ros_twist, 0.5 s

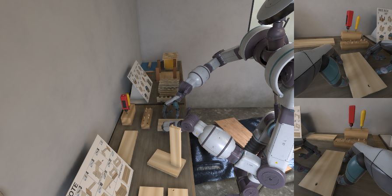R 567 -197 858, 0 57 -82, 100 -1 -1, 39, tips 20 17 153, 21 98 154, 9 55 93. L 566 -49 860, 0 -57 -82, -100 0 -1, 38, tips 19 -18 153, 21 -98 155, 8 -54 93. Base. Camera 531 980 1704, 15 -86 -49, -99 -12 -9

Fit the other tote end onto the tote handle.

right_twist: {linear: {x: -0.001, y: 0.016, z: 0.001}, angular: {x: 0.00, y: 0.00, z: 0.00}}
right_gripper: {position: 0.039}
right_thumb: {thumb_x: 0.003, thumb_y: 0.000, thumb_z: 0.001}
right_index: {index_x: 0.000, index_y: 0.000, index_z: 0.000}
right_middle: {middle_x: 0.000, middle_y: 0.000, middle_z: 0.000}
left_twist: {linear: {x: 0.000, y: -0.016, z: 0.000}, angular: {x: 0.00, y: 0.00, z: 0.00}}
left_gripper: {position: 0.038}
left_thumb: {thumb_x: 0.004, thumb_y: 0.000, thumb_z: -0.001}
left_index: {index_x: 0.000, index_y: 0.000, index_z: 0.000}
left_middle: {middle_x: 0.000, middle_y: 0.000, middle_z: 0.000}
cmd_vel: {linear: {x: 0.000, y: 0.000}, angular: {z: 0.000}}
